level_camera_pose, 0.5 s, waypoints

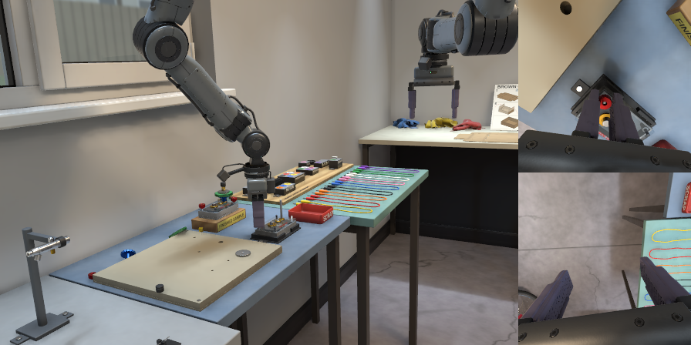R 453 140 1259, 0 100 0, -92 0 40, 94. L -22 392 1197, -1 100 1, 0 -1 100, 18. Base. Camera 1239, -1 21 98, 100 6 0
R613535565500600500408500540094 L494598549499600501500499600018 B500500500

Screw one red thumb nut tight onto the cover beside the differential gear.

L495598549500600500476500597033
